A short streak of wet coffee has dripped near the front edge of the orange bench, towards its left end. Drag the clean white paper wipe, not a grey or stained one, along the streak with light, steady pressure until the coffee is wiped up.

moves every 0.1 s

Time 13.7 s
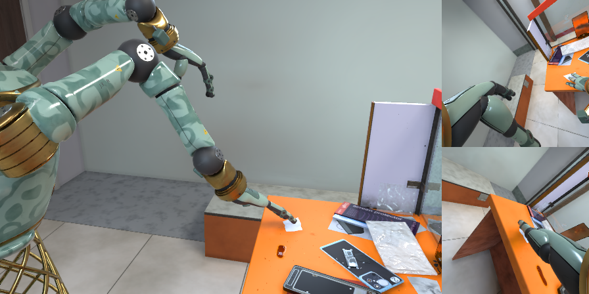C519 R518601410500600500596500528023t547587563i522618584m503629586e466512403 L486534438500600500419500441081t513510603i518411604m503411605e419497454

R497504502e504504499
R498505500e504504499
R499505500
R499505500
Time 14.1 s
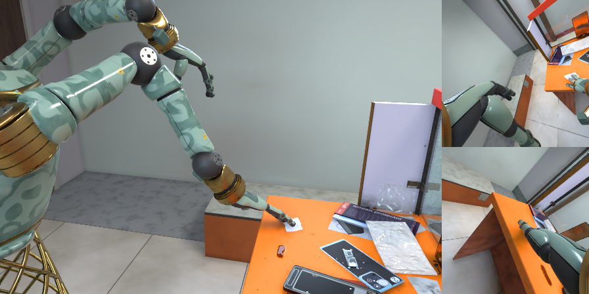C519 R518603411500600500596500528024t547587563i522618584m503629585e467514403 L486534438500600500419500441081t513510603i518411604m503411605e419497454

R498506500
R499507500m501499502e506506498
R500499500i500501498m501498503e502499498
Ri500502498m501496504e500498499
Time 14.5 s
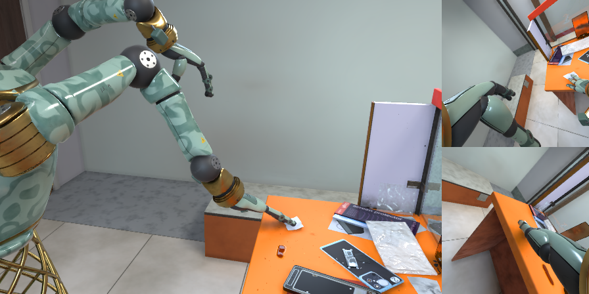C519 R518604411501600500596499528025t547587563i522619583m504631584e467515404 L486534438500600500419500441081t513510603i518411604m503411605e419497454

Ri500503496m500498503
Ri500503496m500497503
hold
hold
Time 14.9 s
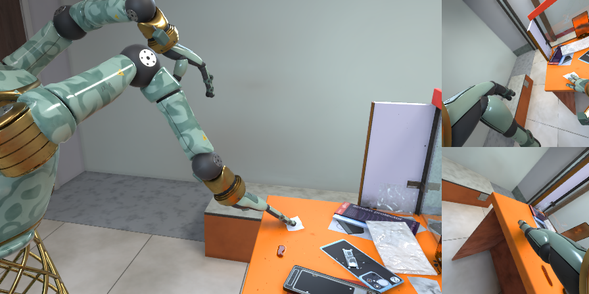C519 R518603411501600500596499528025t547587563i522620582m504629585e466515404 L486534438500600500419500441081t513510603i518411604m503411605e419497454

Ri500501498m500497502
R498502499m500498502
R498503499m500494505
R497504499m500498501
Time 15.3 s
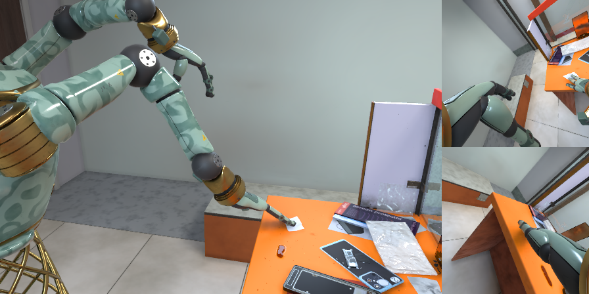C519 R519603411501600500596499528024t547587563i522619584m504629586e466515404 L486534438500600500419500441081t513510603i518411604m503411605e419497454

R496503498m500498501
R495503495m500498500
R493502491
R491502487m499497501
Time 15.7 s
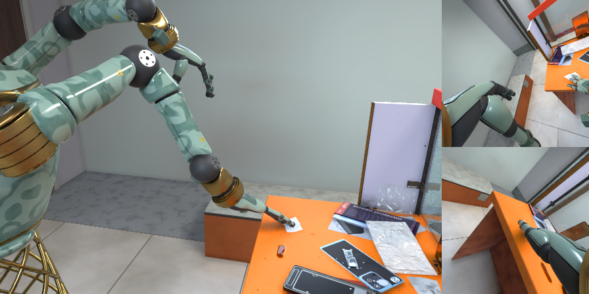C519 R517604409501600500596499528024t547587563i522619583m505630584e466515404 L486534439500600499419500441081t513510603i518411604m503411605e419497454

R490502483i501503496m499496502
R489501480m499495504
R490501480
R491501482
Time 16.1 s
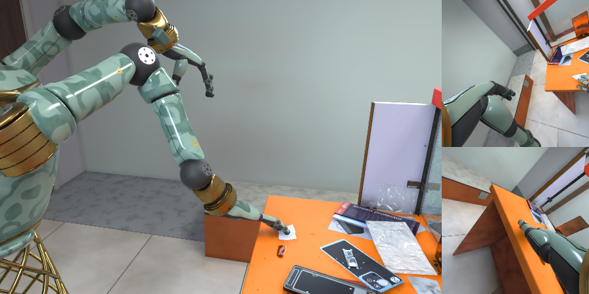C519 R514604401501600500596499528024t547587563i523620582m505628583e466514403 L486534438500600500419500441081t513510603i518411604m503411605e419497454

R493502485i500501498m498496505
R494502488
R495502490m498496506
R496501492m498496507
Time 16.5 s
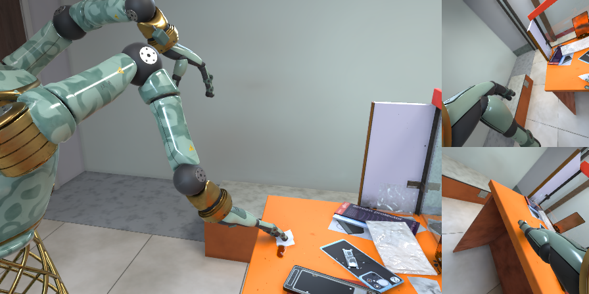C519 R512604396501600500596499529024t547587563i523620583m504629583e467514402 L486534439500600499419500441081t513510603i518411604m503411605e419497454

R497502493i500502497
R497502494i500503496m498494507
R497502494i500503497
R497502494i500502498m497494507
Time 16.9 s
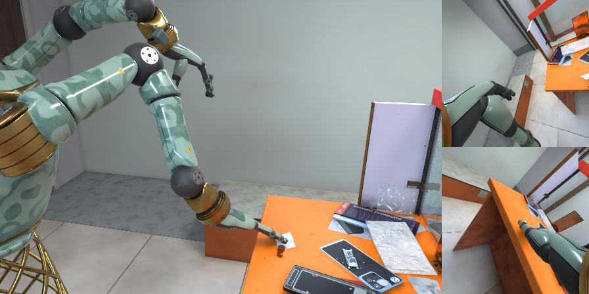C519 R511604394501600500596499529025t547587563i522620582m505630584e468514402 L486534439500600499419500441081t513510603i518411604m503411605e419497454

R497502494i500502498m497493508
R497502494
R497502493m497492508
R496502493m497492508
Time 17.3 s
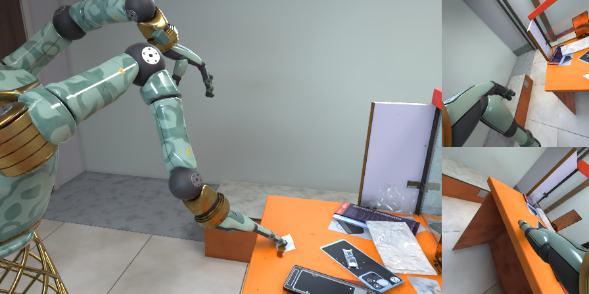C519 R511604392501600500596499529026t547587563i522621581m504630584e469514401 L486534439500600499419500441081t513510603i518411604m503411605e419497454

R496502493
R497502494m497492508
R497502494
R496503493
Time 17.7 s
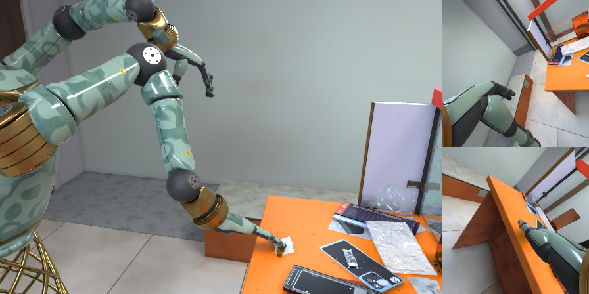C519 R510603390502600500596498529025t547587563i522621581m504629585e470514401 L486534439500600499419500441081t513510603i518411604m503411605e419497454

R496502493
R497502493m496492508
R497502493
R496502493m496492508
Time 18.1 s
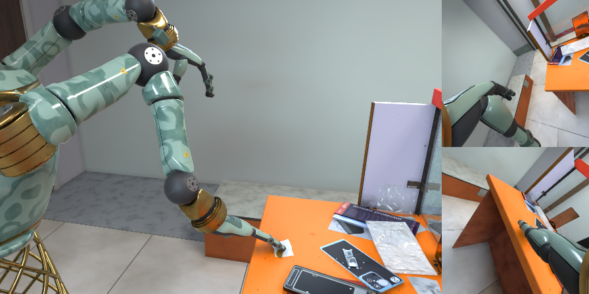C519 R509603388502600500596498529025t547587563i522621581m504629585e471514400 L486534439500600499419500441081t513510603i518411604m503411605e419497454

R496502493
R497503493
R497502493
R496502493m496492508
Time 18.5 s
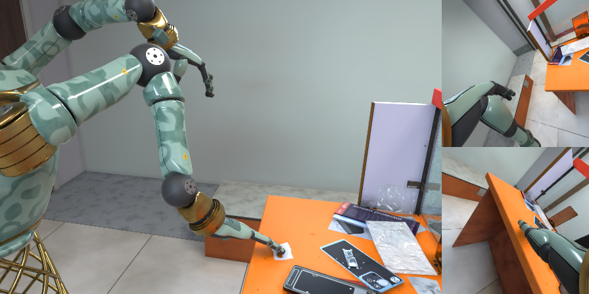C519 R509603386501600500596499529025t547587563i522621581m504629585e472514399 L486534439500600499419500441081t513510603i518411604m503411605e419497454

R496502493
R497503493
R497503493
R496502493m496492508
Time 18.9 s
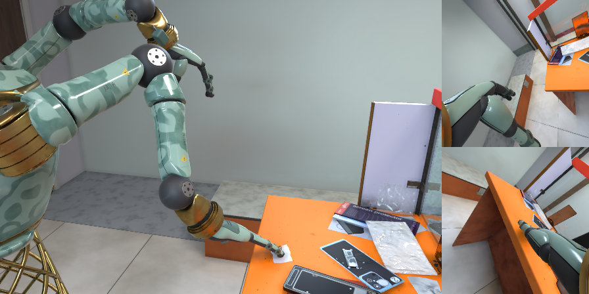C519 R508603384502600500596498529025t547587563i522621581m504629585e473514398 L486534439500600499419500441081t513510603i518411604m503411605e419497454

R496502493
R497502493
R496502492
R496502491
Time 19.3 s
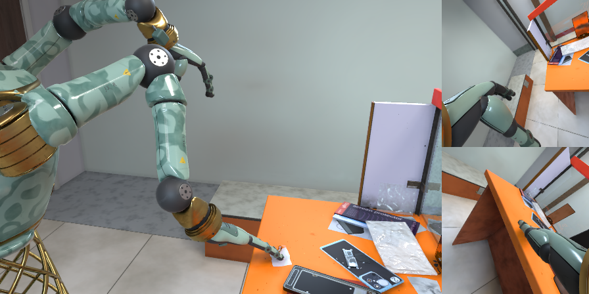C519 R507603382501600500596499529025t547587563i522621581m504629586e474514397 L486534439500600499419500441081t513510603i518411604m503411605e419497454

R495502489
R493502487
R491502485
R489502485
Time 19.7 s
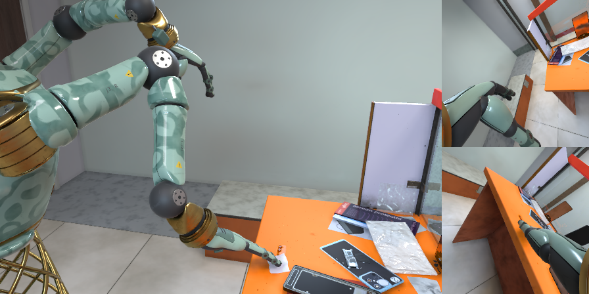C519 R505603377501600500596499529025t547587563i522621581m503628586e476515395 L486534439500600499419500441081t513510603i518411604m503411605e419497454

R490502487m497493507
R492502491
R494502495
Rm498493507
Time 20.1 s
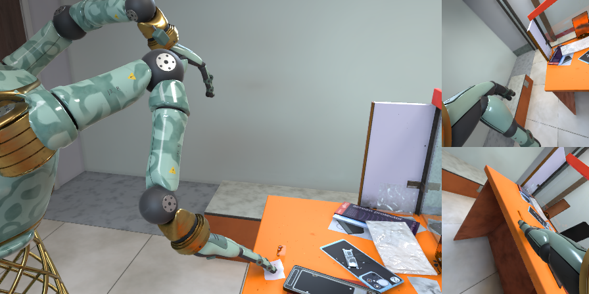C519 R503603373501600500596499529025t547587563i522621581m502629586e478516393 L486534438500600500419500441081t513510603i518411604m503411605e419497454

hold
Rm499493508
R498501499
R498495499
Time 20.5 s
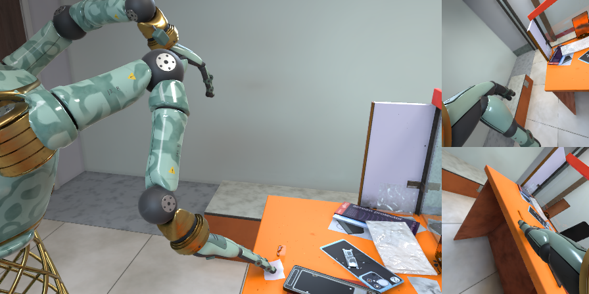C519 R503603373501600500596499529025t547587563i522621581m503629586e478516393 L486534438500600500419500441081t513510603i518411604m503411605e419497454

R498489499m499491509
R499487501m500494505
R500489505m501501499
R503494512m502505495
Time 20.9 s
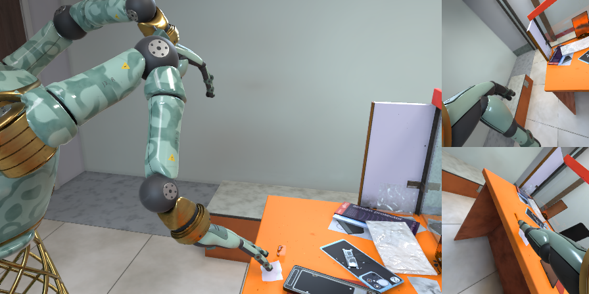C519 R503599374500600500596500528021t547587563i522621581m502621594e475510393 L486534438500600500419500441081t513510603i518411604m503411605e419497454

R505499515m502506494
R504505512m501504495
R501510506m500504496
R500512502
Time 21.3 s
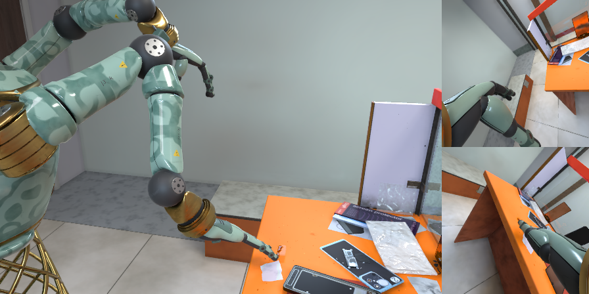C519 R505600379500600500596500528024t547587563i522621581m504627587e473511396 L486534439500600500419500441081t513510603i518411604m503411605e419497454

R499510500
R498505500m500501499
R498501500m500499500
hold
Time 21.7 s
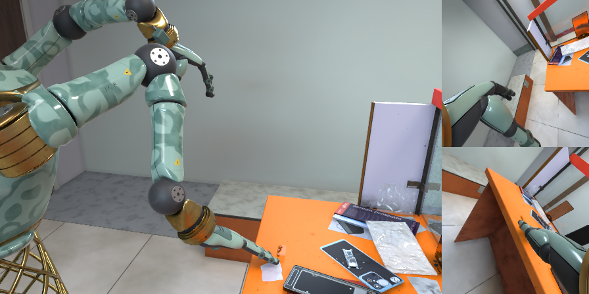C519 R505603379500600500596500528026t547587563i522621581m503630585e474514396 L486534438500600500419500441081t513510603i518411604m503411605e419497454

hold
hold
R499501500
R499502500
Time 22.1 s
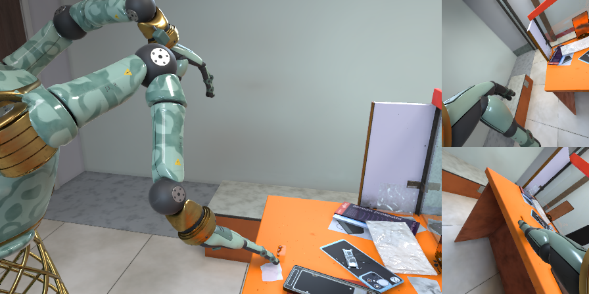C519 R505603379500600500596500528025t547587563i522621581m504630584e474514396 L486534438500600500419500441081t513510603i518411604m503411605e419497454

R499501502m500499502
R500501504
R501501508m501498503
R502501510
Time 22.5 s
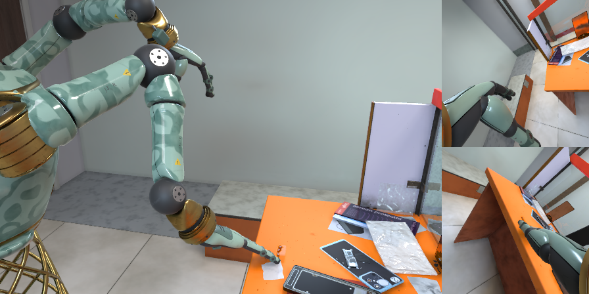C519 R505604380500600500596500528026t547587563i522621581m502630584e473514397 L486534438500600500419500441081t513510603i518411604m503411605e419497454

R501501509
R500501506m502497504
R500501505m503497504
R500501505
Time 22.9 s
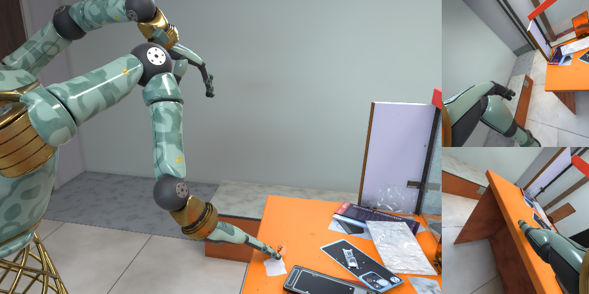C519 R506604383501600500596499527026t547587563i522621581m502630584e472514398 L486534438500600500419500441081t513510603i518411604m503411605e419497454

R500501506m503496504
R501501506m504495505
R500502505m504496504
R500502505
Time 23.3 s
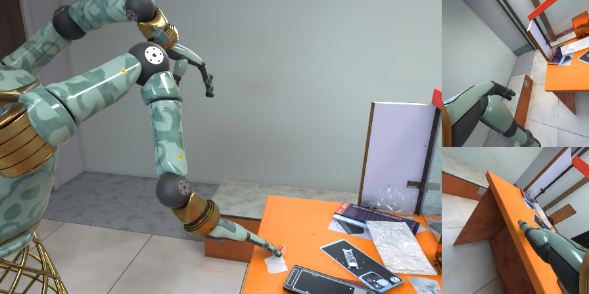C519 R507603385501600500596499527025t547587563i522621581m502629585e471514399 L486534438500600500419500441081t513510603i518411604m503411605e419497454

R500502506
R500501506m505496504
R500501506
R500502506
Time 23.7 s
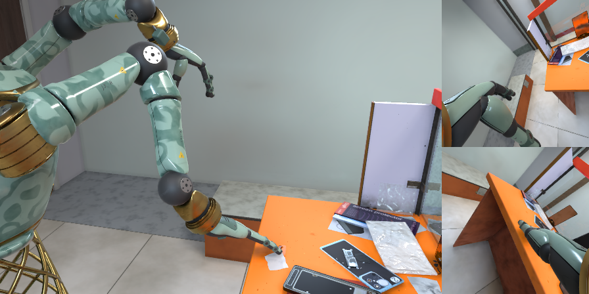C519 R507603387501600500596499527025t547587563i522621581m503629585e470513400 L486534438500600500419500441081t513510603i518411604m503411605e419497454

R500502506m505496505
R500501505m505495505
R500501505m505495505
R500502506
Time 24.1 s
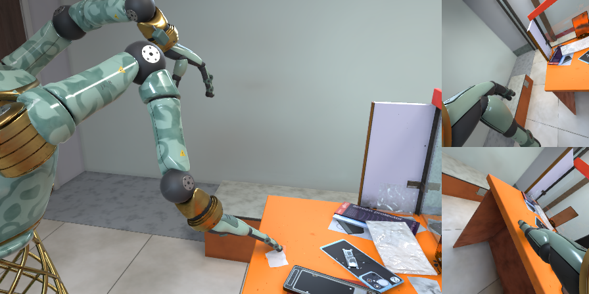C519 R508603389501600500596499527025t547587563i522621581m504629586e469513401 L486534438500600500419500441081t513510603i518411604m503411605e419497454

R500502506
R500501506m504495505
R500501506
R500502506m504495506
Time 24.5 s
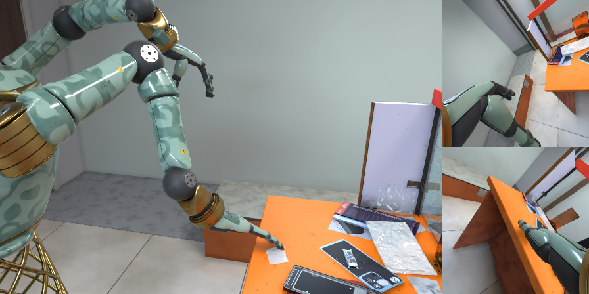C519 R509603391501600500596499527025t547587563i522621581m504628586e468513401 L486534438500600500419500441081t513510603i518411604m503411605e419497454

R500502506
R500502505m504496505
R500502505m504497503
R500502506
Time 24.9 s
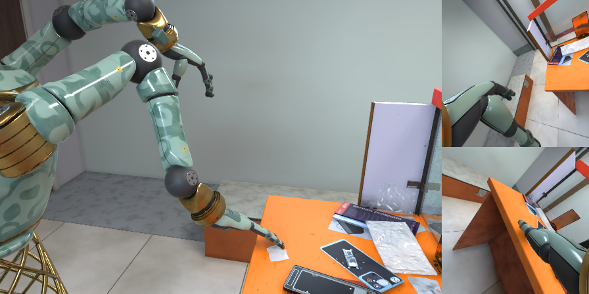C519 R509603393501600500596499527025t547587563i522621581m504628587e468513402 L486534438500600500419500441081t513510603i518411604m503411605e419497454

R500502507
R500502507
R500501507
R501501509
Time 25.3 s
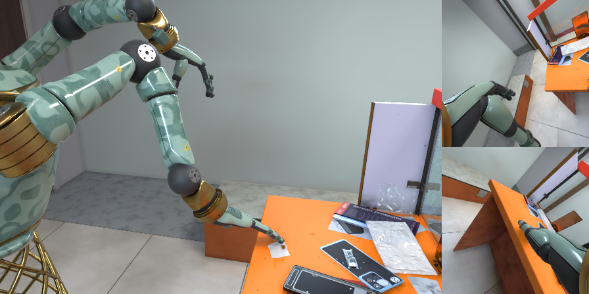C519 R510603396501600500596499527025t547587563i522621581m504628586e467513402 L486534438500600500419500441081t513510603i518411604m503411605e419497454

R502501513m503497503
R503502515
R503502516
R503501515
